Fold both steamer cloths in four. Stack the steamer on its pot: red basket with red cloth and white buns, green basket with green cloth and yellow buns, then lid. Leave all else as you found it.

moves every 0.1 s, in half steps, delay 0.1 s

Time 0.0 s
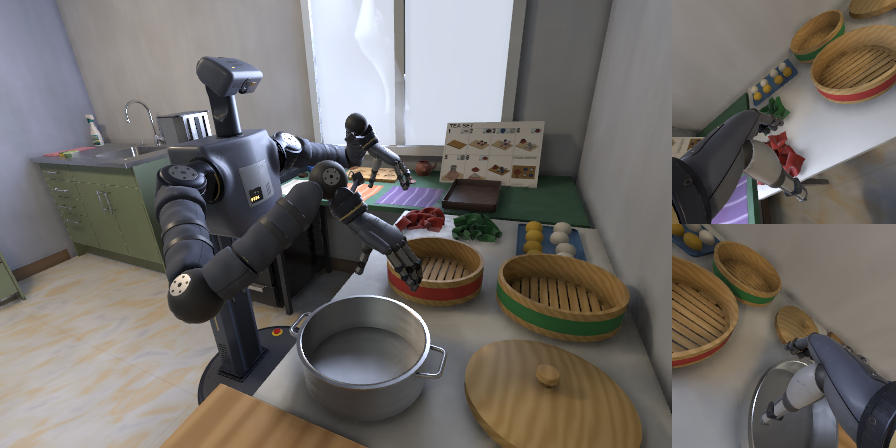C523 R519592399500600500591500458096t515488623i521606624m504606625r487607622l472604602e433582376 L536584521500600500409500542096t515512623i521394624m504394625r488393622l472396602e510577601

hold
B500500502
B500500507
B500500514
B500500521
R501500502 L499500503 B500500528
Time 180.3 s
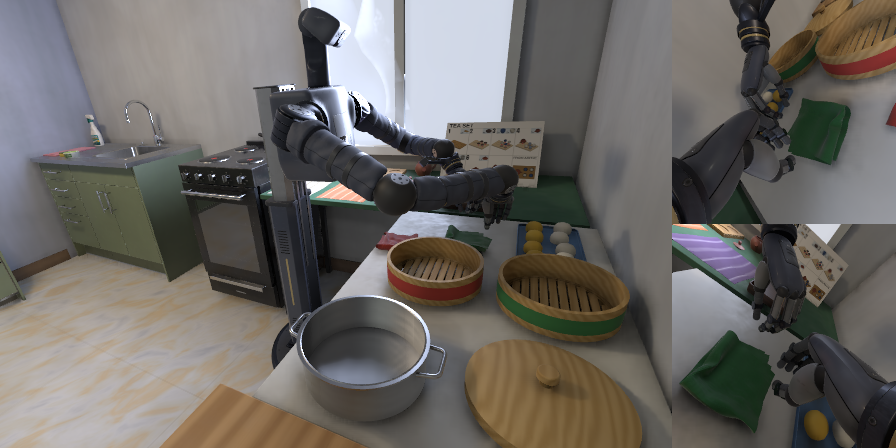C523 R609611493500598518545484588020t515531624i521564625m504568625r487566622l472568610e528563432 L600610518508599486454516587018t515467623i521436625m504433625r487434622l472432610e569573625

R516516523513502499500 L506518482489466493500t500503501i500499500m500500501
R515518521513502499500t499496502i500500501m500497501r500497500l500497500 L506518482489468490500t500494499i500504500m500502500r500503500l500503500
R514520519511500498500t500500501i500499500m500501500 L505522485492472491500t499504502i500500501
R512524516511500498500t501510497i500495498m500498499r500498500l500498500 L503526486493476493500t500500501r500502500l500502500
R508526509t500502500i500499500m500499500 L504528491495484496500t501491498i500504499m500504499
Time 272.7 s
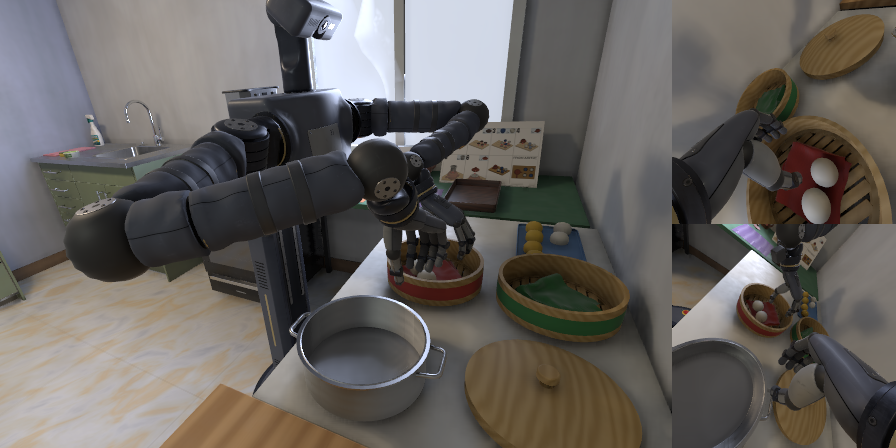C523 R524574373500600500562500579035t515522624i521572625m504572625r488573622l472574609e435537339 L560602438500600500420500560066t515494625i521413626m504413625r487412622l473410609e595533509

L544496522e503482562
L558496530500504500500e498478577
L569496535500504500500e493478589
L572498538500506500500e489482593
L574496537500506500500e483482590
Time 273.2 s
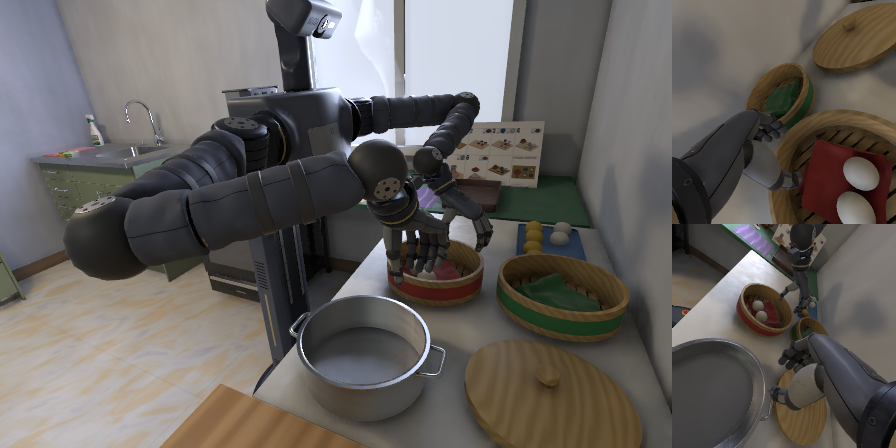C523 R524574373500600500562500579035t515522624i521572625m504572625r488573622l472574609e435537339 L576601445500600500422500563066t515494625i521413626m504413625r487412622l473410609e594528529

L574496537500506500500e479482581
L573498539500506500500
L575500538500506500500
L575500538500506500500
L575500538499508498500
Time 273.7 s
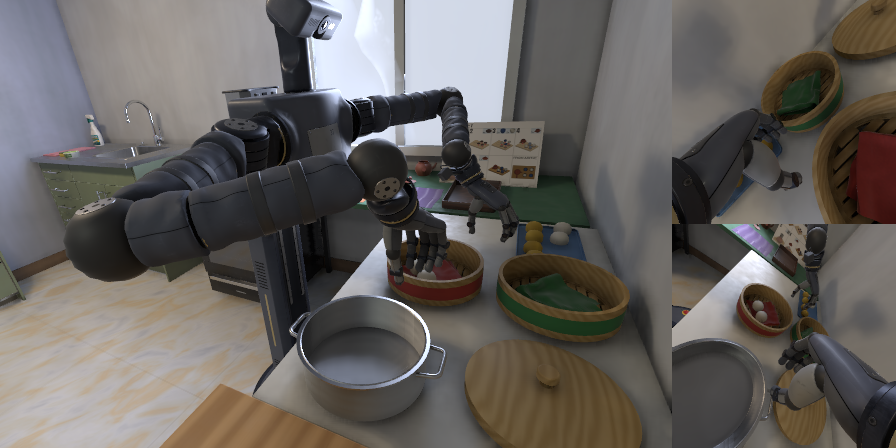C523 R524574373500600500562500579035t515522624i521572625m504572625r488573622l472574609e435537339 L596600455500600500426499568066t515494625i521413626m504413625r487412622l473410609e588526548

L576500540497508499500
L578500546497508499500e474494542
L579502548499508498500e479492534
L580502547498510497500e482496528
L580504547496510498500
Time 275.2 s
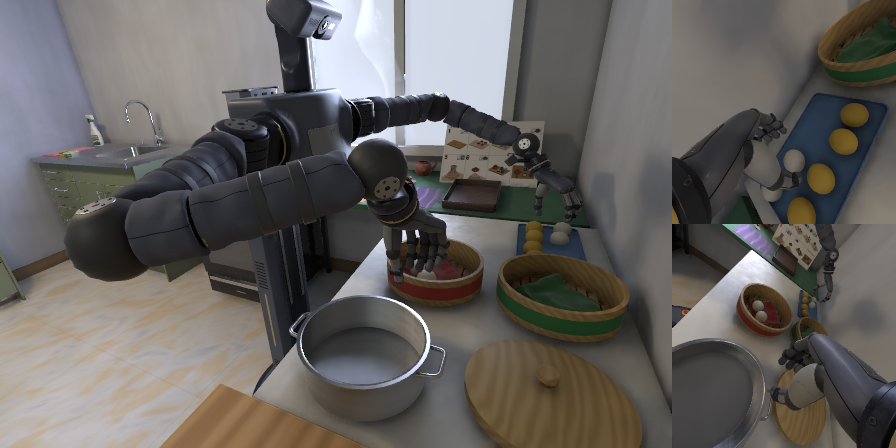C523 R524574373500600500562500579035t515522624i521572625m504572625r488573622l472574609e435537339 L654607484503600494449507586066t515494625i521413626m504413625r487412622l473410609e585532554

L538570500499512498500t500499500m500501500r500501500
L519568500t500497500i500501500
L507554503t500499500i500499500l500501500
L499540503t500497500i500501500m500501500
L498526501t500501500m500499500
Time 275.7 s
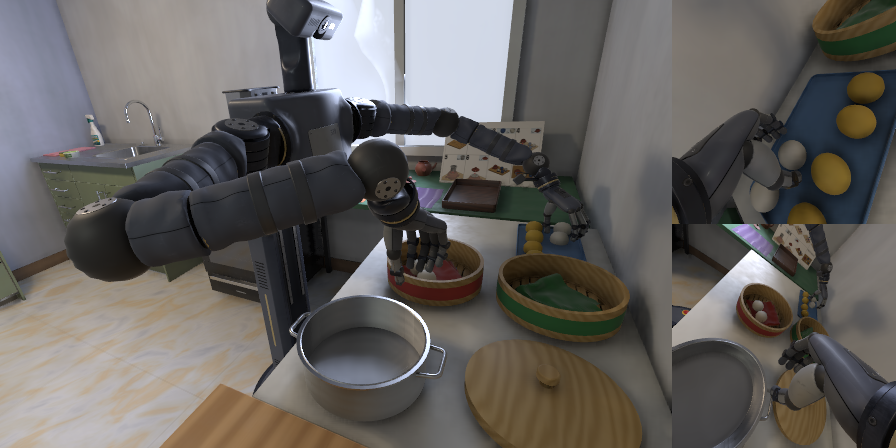C523 R524574373500600500562500579035t515522624i521572625m504572625r488573622l472574609e435537339 L659622484503600493454507589064t515492625i521413626m504414625r487413622l473411609e587543546

L499512498m500499500
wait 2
L500498500
Lm500501500
Lt500497500i500503500m500504500r500504500l500505500
Lt500496500m500505500r500505500
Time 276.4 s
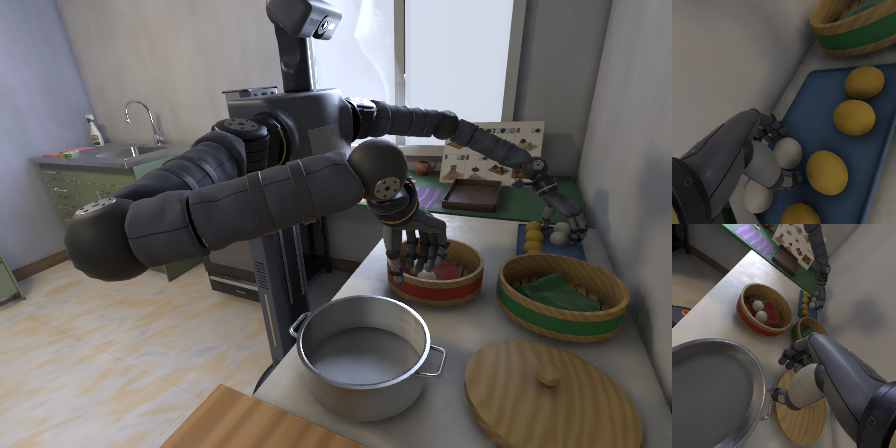C523 R524574373500600500562500579035t515522624i521572625m504572625r488573622l472574609e435537339 L659624484503600493454507588064t515493625i521414626m504414625r487413622l473412609e588544546

Li500504500m500505500r500505500l500505500
Lt500496500i500504500m500505500r500505500l500505500
Li500504500m500505500r500505500l500505500
Lt500496500i500504500m500505500r500505500l500505500
Lt500496500i500505500m500505500r500505500l500505500
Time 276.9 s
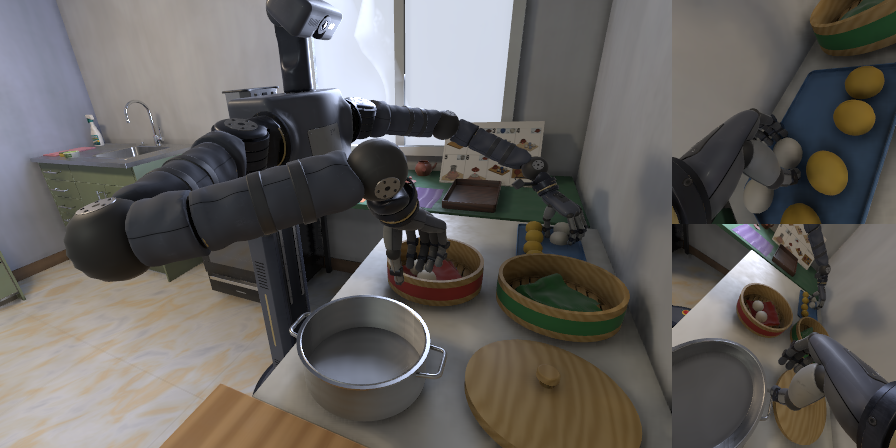C523 R524574373500600500562500579035t515522624i521572625m504572625r488573622l472574609e435537339 L659624484503600493454507588051t515487625i521420626m504422625r488421622l473421609e588544546

Lt500496500i500505500m500505500r500505500l500505500
Lt500496500i500506500m500505500r500506500l500505500
Lt500501500i500506500m500500499r500506500l500505500
Lt500499500i500502500m500501500r500505500
Lt500495499i500501499
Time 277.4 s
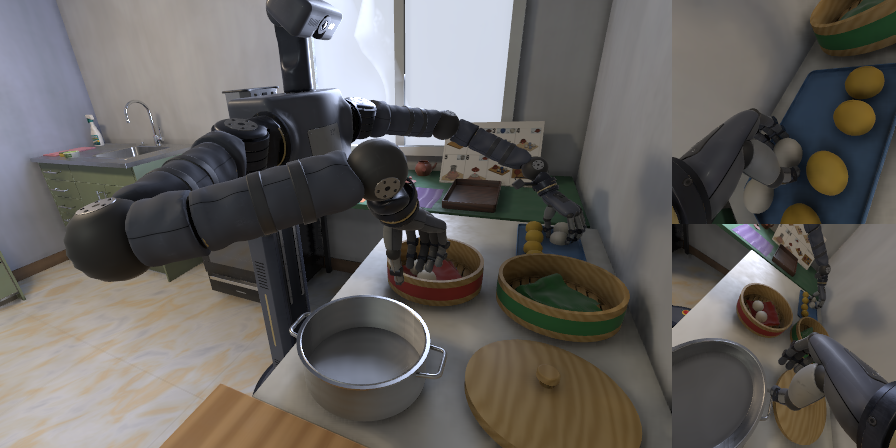C523 R524574373500600500562500579035t515522624i521572625m504572625r488573622l472574609e435537339 L659624484503600493454507588045t515486625i521427626m504426625r488430622l473429609e588544546

hold
Li500502499m500502499l500501500
Li500503500
hold
Lm500502500
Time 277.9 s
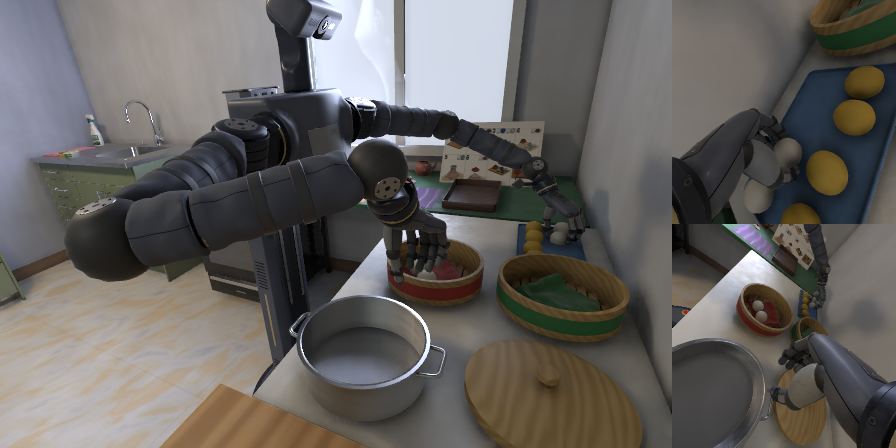C523 R524574373500600500562500579035t515522624i521572625m504572625r488573622l472574609e435537339 L659624484503600493454507588043t515484624i521426625m504426625r488432622l473430609e588544546

L500498500
L500486500
L498474501e503474505
L497460502e502466511
L490448499e495468522
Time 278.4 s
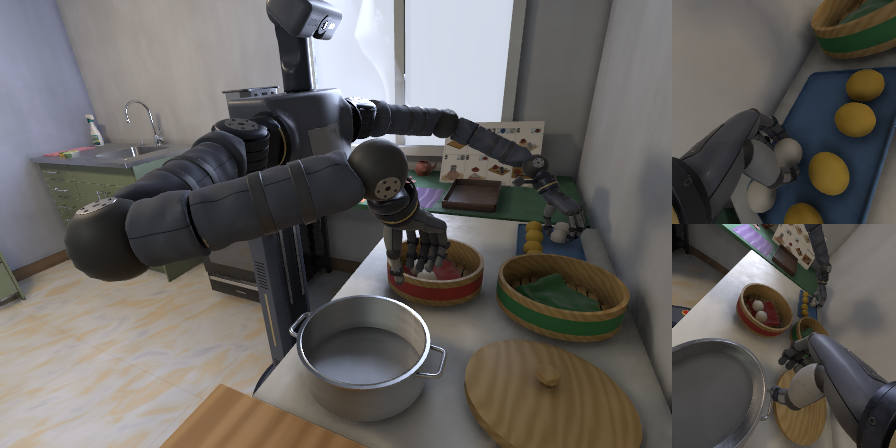C523 R524574373500600500562500579035t515522624i521572625m504572625r488573622l472574609e435537339 L659620484503600493454507588042t515484624i521427626m504427625r488432622l473430609e588539547

L475442494503496501500
L458438486503492501500
L441444477501490502500
L429454473501488502500
L427470472502488503500
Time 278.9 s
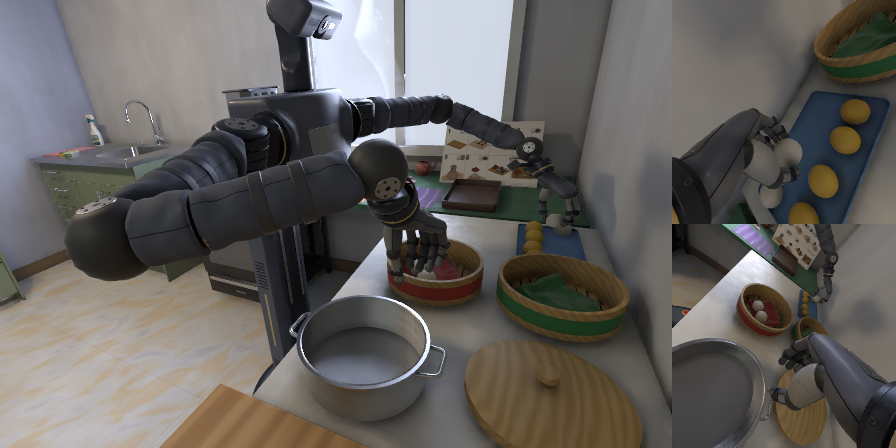C523 R524574373500600500562500579035t515522624i521572625m504572625r488573622l472574609e435537339 L649606481503600495449506586042t515483624i521427626m504427625r488432622l473430609e583528557

L430482470502488503500
L433490471501488502500
L431492472501488502500
L428494471502486503500
L426494468502486503500
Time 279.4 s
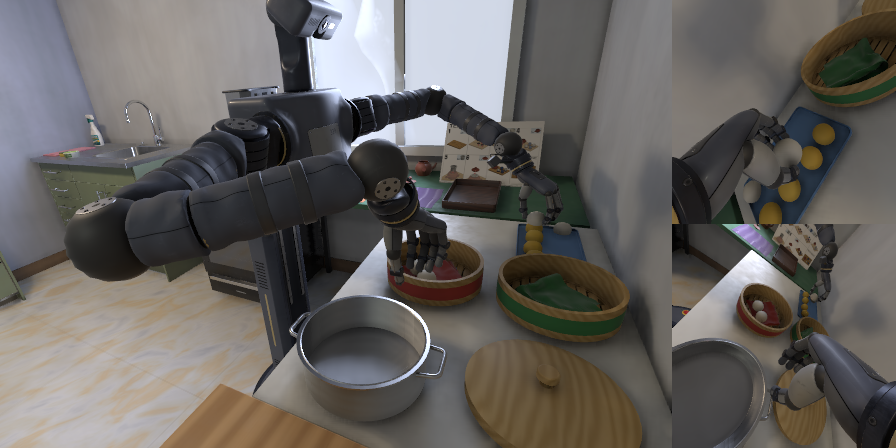C523 R524574373500600500562500579035t515522624i521572625m504572625r488573622l472574609e435537339 L630602473502600497440504580041t515483624i521427626m504427625r488432622l473430609e581525561

L427496465501488502500
L427498465503488501500
L425496466502488503500
L424496467502488503500
L422498468501490502500
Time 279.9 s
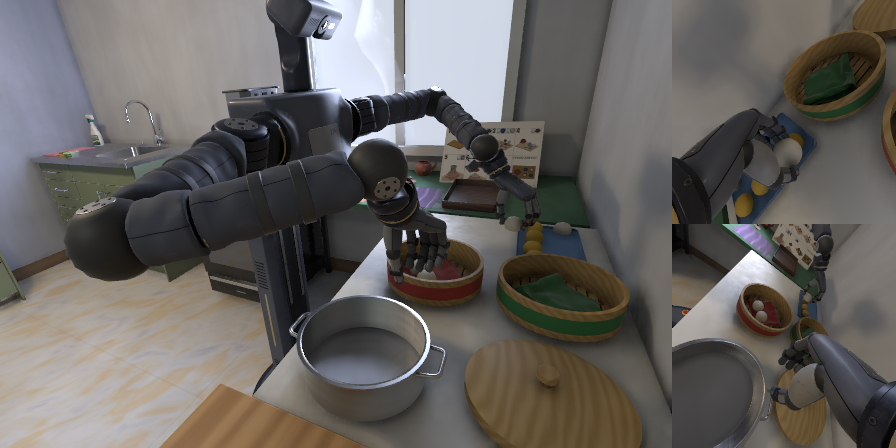C523 R524574373500600500562500579035t515522624i521572625m504572625r488573622l472574609e435537339 L610600465501600499431501572041t515483624i521427626m504427625r488432622l473430609e583526558

L423500470501492502500
L422500473502494503500
L422500475502496503500
L420504476504496502500e525500452
L417506476504496502500
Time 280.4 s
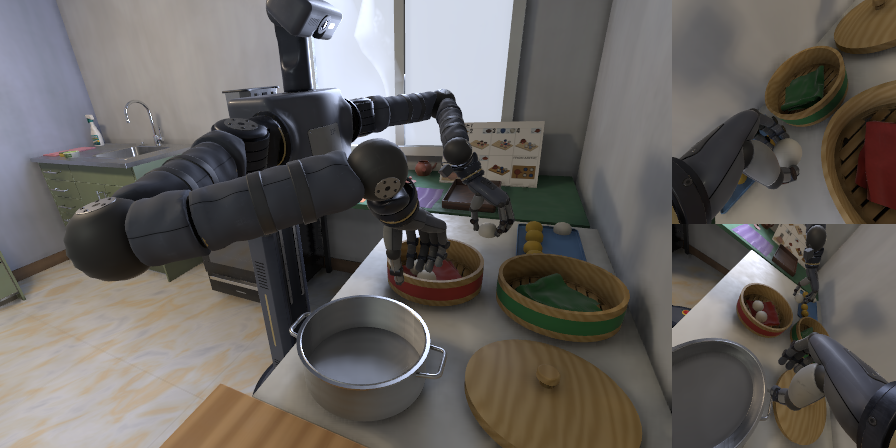C523 R524574373500600500562500579035t515522624i521572625m504572625r488573622l472574609e435537339 L590600457499600500426499568041t515483624i521427626m504427625r488432622l473430609e588527549

L418508477502496503500
L420510481502498503500
L428514490
L437520496501500502500
L447540505e506534456
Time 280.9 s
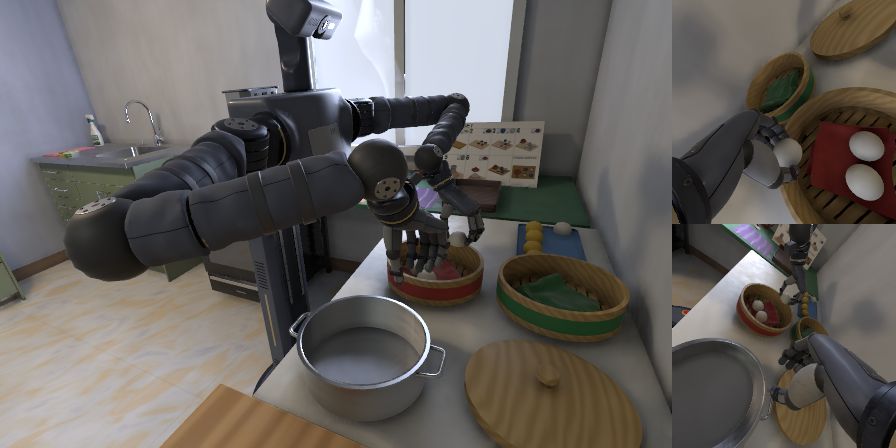C523 R524574373500600500562500579035t515522624i521572625m504572625r488573622l472574609e435537339 L569603453498600502425497566041t515483624i521427626m504427625r488432622l473430609e593533534

L454560509e502546466
L472566508e498548478
L487560506e496538486
L497546502
L498532501
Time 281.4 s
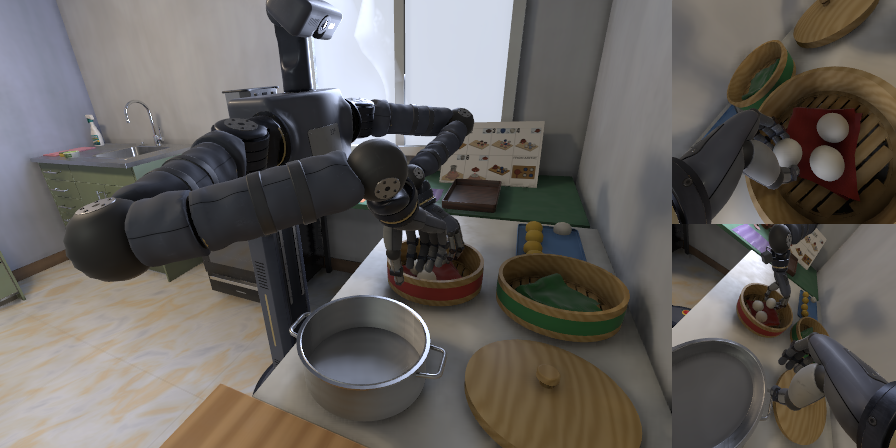C523 R524574373500600500562500579035t515522624i521572625m504572625r488573622l472574609e435537339 L561618455497600503425496566041t515483624i521427626m504427625r488432622l473430609e593543528

L500518500
L500506500
Lt500496500i500502500r500501500l500501500
hold
hold
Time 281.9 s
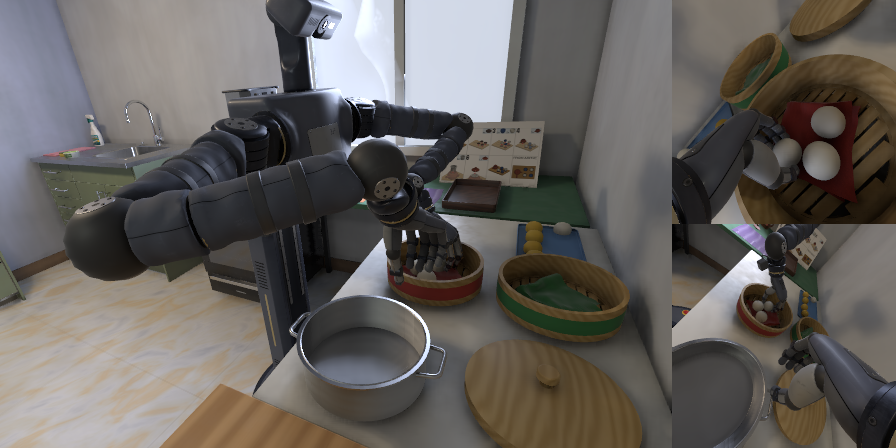C523 R524574373500600500562500579035t515522624i521572625m504572625r488573622l472574609e435537339 L561621454497600502425496566041t515483624i521427626m504427625r488433622l473431609e593544528

hold
hold
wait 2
L502500499
hold
hold
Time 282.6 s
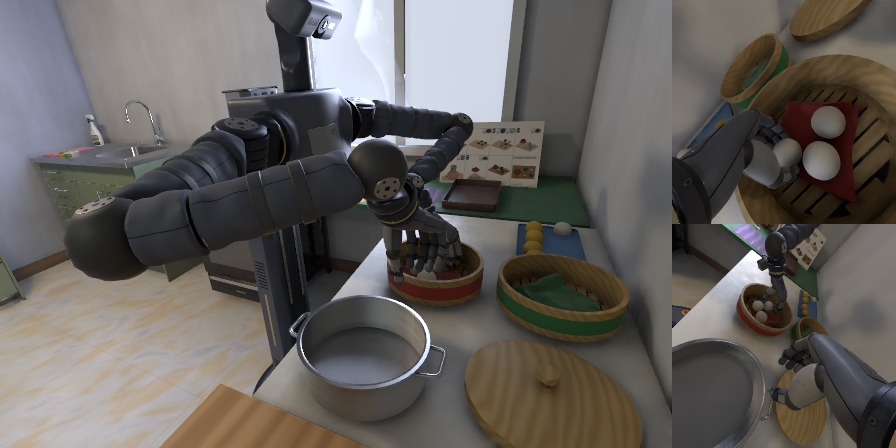C523 R524574373500600500562500579035t515522624i521572625m504572625r488573622l472574609e435537339 L561621454497600503425496566040t515483624i521428626m504427625r488433622l473431609e593544528

Lt500496500i500503500m500502500r500501500l500501500
Lt500497500i500501500m500501500r500498500l500498500
Lt500500499i500497500m500497500r500492500l500492500
Lt500502500i500494500m500494500r500490500l500489500
Li500494500m500494500r500490500l500490500
hold
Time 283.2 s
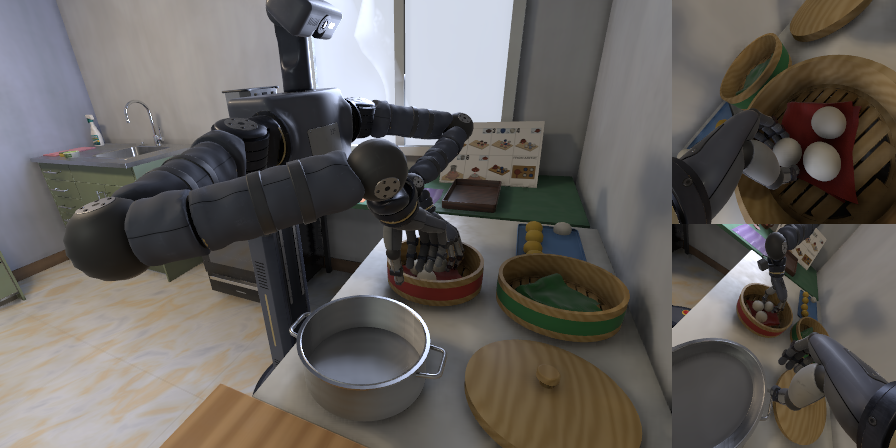C523 R524574373500600500562500579035t515522624i521572625m504572625r488573622l472574609e435537339 L561621454497600503425496566047t515484624i521423626m504422625r488424622l473421609e593544528

Lm500499500
hold
Lt500503500i500498500m500498500r500497500l500497500
L500498500t500506500i500494500m500494500r500494500l500496500
L500492500t500503500i500497500m500497500r500497500l500497500
L500474500t500504500i500496500m500496500r500496500l500496500
L502456499t500503500i500497500m500497500l500498500
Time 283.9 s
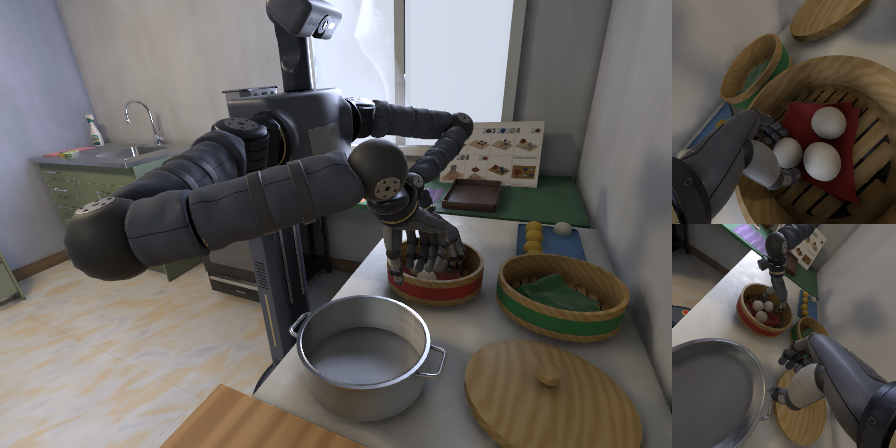C523 R524574373500600500562500579035t515522624i521572625m504572625r488573622l472574609e435537339 L561620454497600503425496566057t515489625i521417626m504417625r488416622l472415609e593543529

L503446498l500498500
L508448498t500502500m500498500r500498500l500498500e504462507
L520452495e502460511
L535458492t500502500i500499500m500499500e497464518
L541464491m500499500e497464523
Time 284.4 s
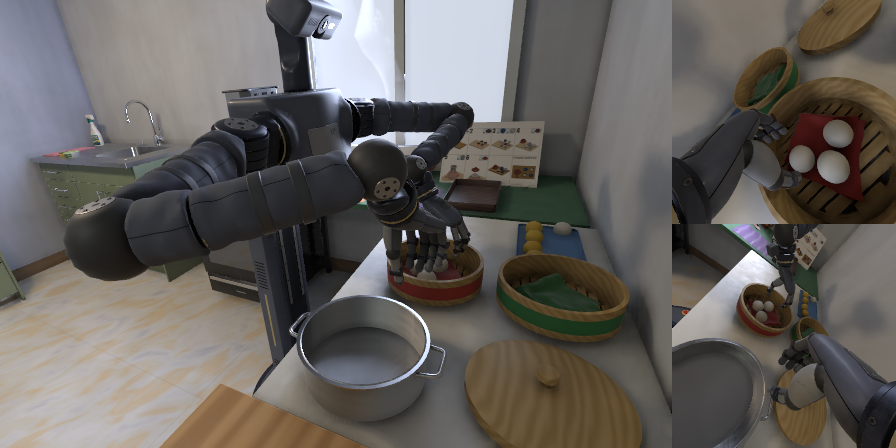C523 R524574373500600500562500579035t515522624i521572625m504572625r488573622l472574609e435537339 L564607453497600503425496566063t515492625i521414626m504414625r487413622l472411609e593534532

L541472491m500499500r500499500l500499500
L535482492
L526488493
L515494498
hold
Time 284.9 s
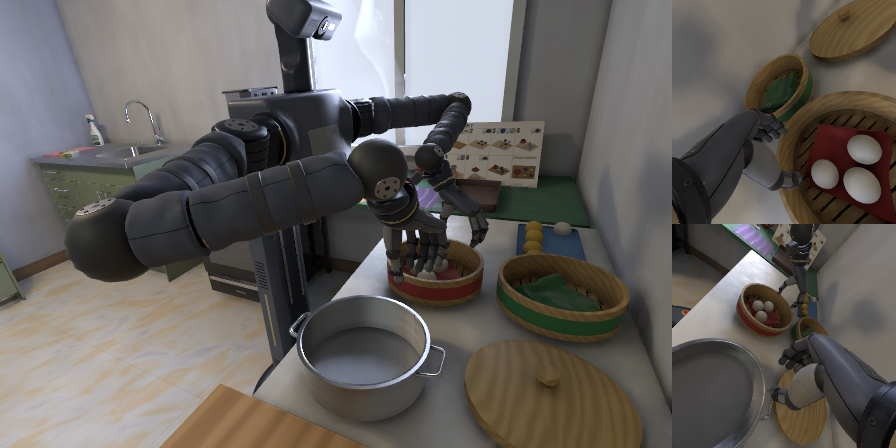C523 R524574373500600500562500579035t515522624i521572625m504572625r488573622l472574609e435537339 L573601451497600503425496566065t515494625i521414626m504413625r487412622l472411609e593529536

hold
hold
L510500505499498498500
L523498514
L540498523498498497500
L552498531498498497500
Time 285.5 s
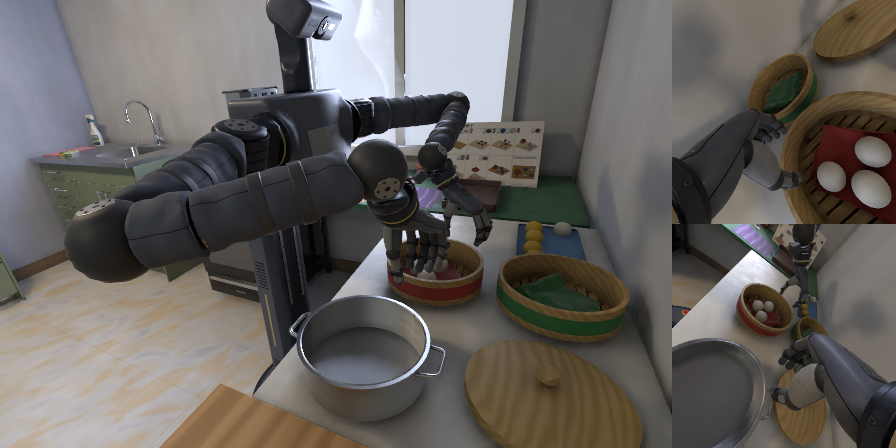C523 R524574373500600500562500579035t515522624i521572625m504572625r488573622l472574609e435537339 L576601453498600502424497565065t515494625i521414626m504413625r487412622l472411609e591529541

L563498539498498497500
L571498543495496496500e465490566
L575498543495496496500
L575498543497498495500
L575498543497498495500
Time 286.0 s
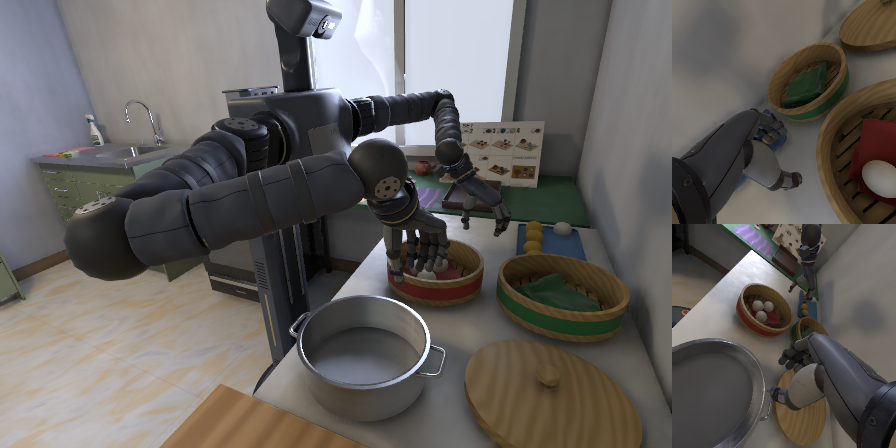C523 R524574373500600500562500579035t515522624i521572625m504572625r488573622l472574609e435537339 L595600463501600499423502563065t515494625i521414626m504413625r487412622l472411609e583527558

L577498542
L578498544498498497500
L577498545497498495500
L578500546
L579502548498500497500
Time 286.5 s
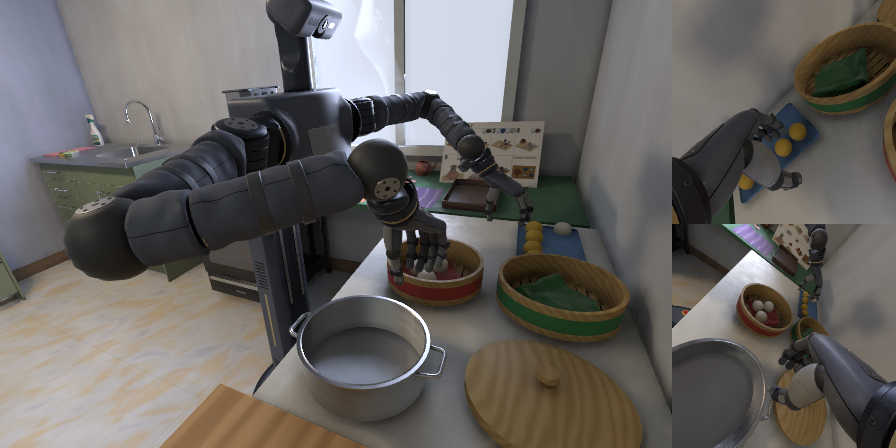C523 R524574373500600500562500579035t515522624i521572625m504572625r488573622l472574609e435537339 L615600475505600497422506562065t515494625i521414626m504413625r487412622l472411609e576528567

L582502550498500497500
L582502550497500495500
Re500502500 L582504550e498494504
L582506550498500497500e503494493
L582504546498500497500e507496489
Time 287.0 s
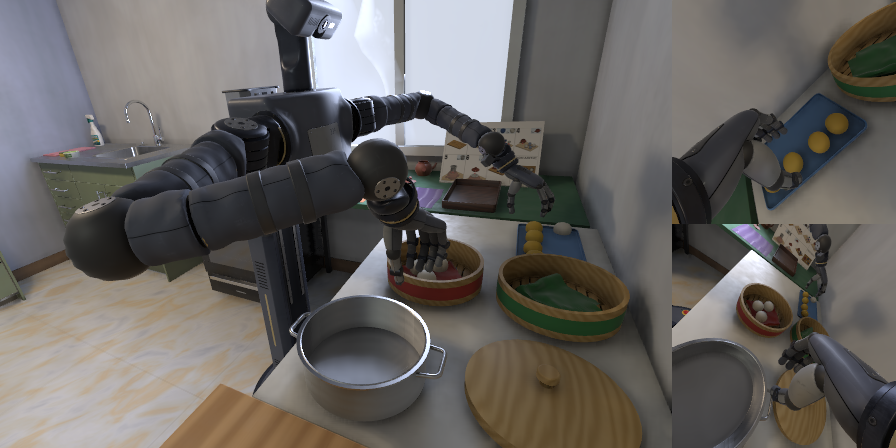C523 R524574373500600500562500579035t515522624i521572625m504572625r488573622l472574609e435537339 L637601488508600495422509562065t515494625i521414626m504413625r487412622l472411609e574527569

L579508545498500497500e512500485
L578508539498500497500e517498478
L572512533
L567512525499500498500
L562518516499502498500
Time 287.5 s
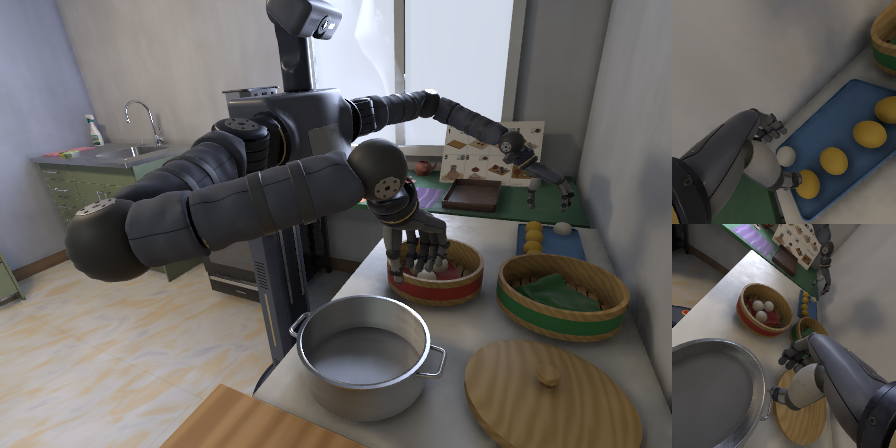C523 R524574373500600500562500579035t515522624i521572625m504572625r488573622l472574609e435537339 L658603498509599493422512562065t515494625i521414626m504413625r487412622l472411609e579528563

L559540508499508498500
L554562504500512500500t500499500m500501500r500501500l500501500
L534572502502510499500t500498500i500499500
L512566500i500501500m500502500r500502500
L501550502i500500499m500501500
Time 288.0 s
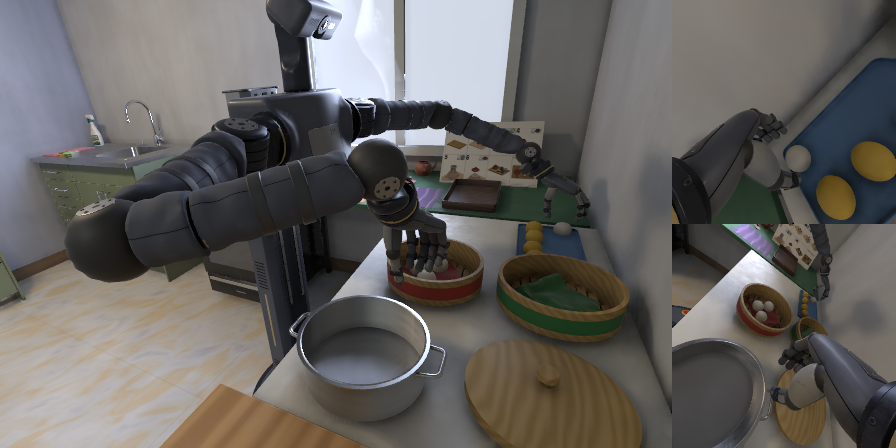C523 R524574373500600500562500579035t515522624i521572625m504572625r488573622l472574609e435537339 L670617500509599492427512567064t515493625i521413626m504414625r487413622l473415610e585539552

L498534501499500498500t500499500
L498518501i500499500
L499508498t500498500i500501500m500501500
Lt500500499m501500500
Lm501500500
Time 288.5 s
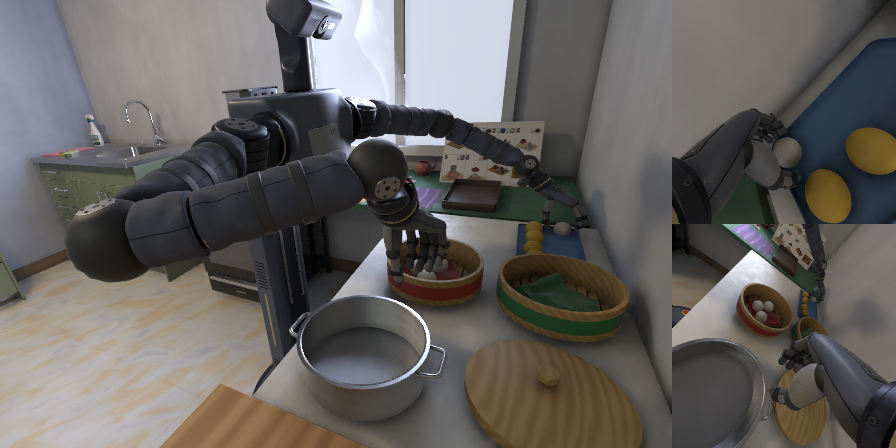C523 R524574373500600500562500579035t515522624i521572625m504572625r488573622l472574609e435537339 L670623500509599492427513567062t515491625i521414625m504415625r487414622l473415610e585543551

L500498500t500501500m500499500
Lm499500500
Lt500494500i500506500m499505500r500505500l499499499
Lt500495500m500505500l499499499
Lt500495500i500505500m500505500r500505500l499498499
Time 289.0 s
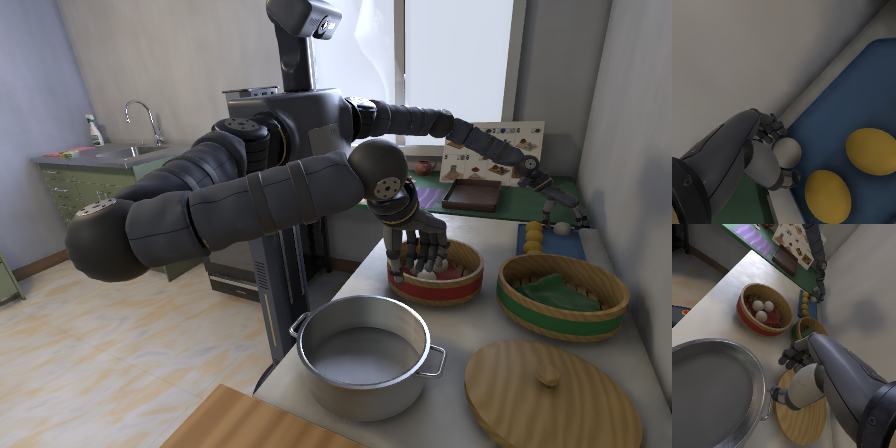C523 R524574373500600500562500579035t515522624i521572625m504572625r488573622l472574609e435537339 L670623500509599492427513567054t515488624i521419625m504418625r487418622l473417611e585543551

Lt500496500i500505500m500505500r500505500l499497498
Lt500496500i500505500m500505500r500505500l499496498
Lt500496500i500505500m500505500r500505500l499494498
Lt500496500i500505500m500505500r500505500l499492498
Lt500501500i500505500m500501500r500506500
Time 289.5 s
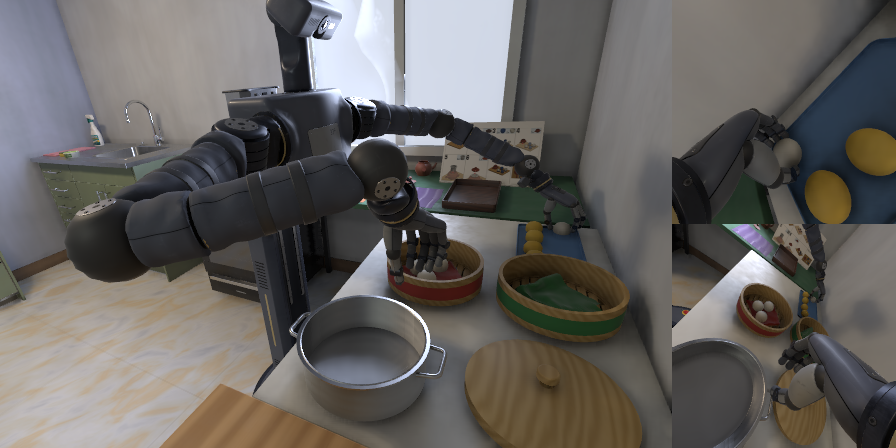C523 R524574373500600500562500579035t515522624i521572625m504572625r488573622l472574609e435537339 L670623500509599492427513567044t515484624i521425625m504424626r488425622l473415610e585543551

Lt500498500i500501500
Lt500497500i500499500
Lt500495500i500499500m500502500r500502500
Li500501500
hold
Lm500502499
hold
L500494500
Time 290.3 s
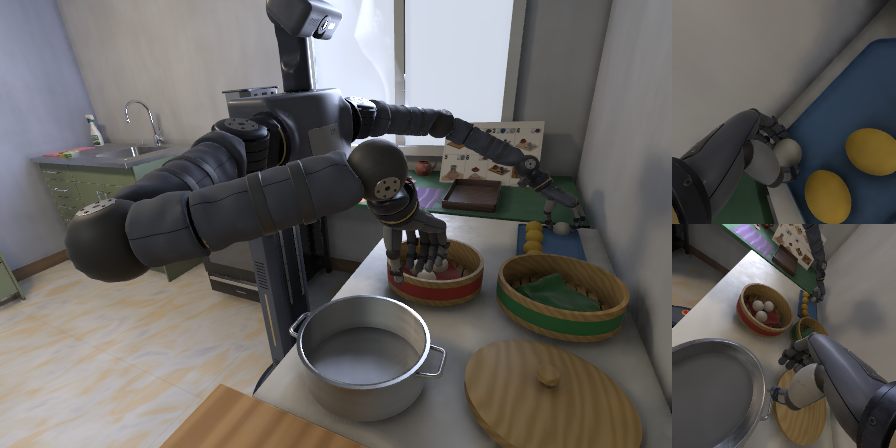C523 R524574373500600500562500579035t515522624i521572625m504572625r488573622l472574609e435537339 L670623500509599492427513567042t515483625i521426626m504425626r488431622l472410609e585543551

L500480500
L498466501
L494454501e498462515
L484446496e495454522
L467444488501498502500e488452531
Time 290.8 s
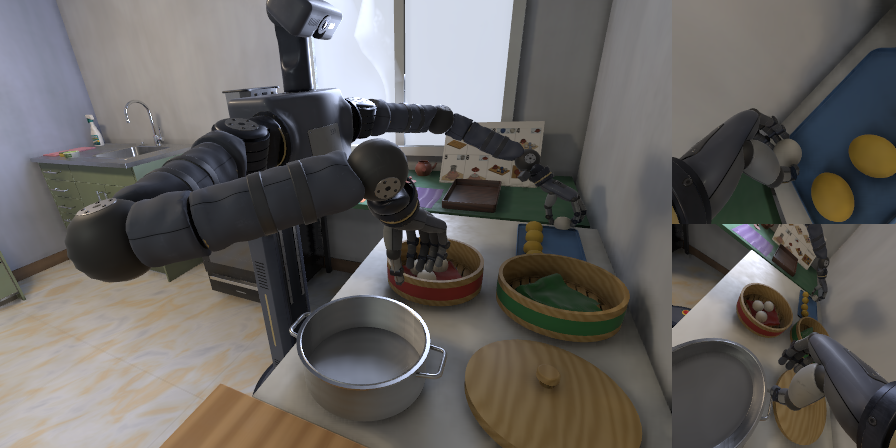C523 R524574373500600500562500579035t515522624i521572625m504572625r488573622l472574609e435537339 L670616500510599492427513567042t515483625i521426626m504425625r488431622l472410609e585535554

L448448476502498503500i500502500r500501500e483450534
L432452466502496503500e480460536
L426462463503496505500e476476533
L428476462503496505500e481488526
L434484461e487492517
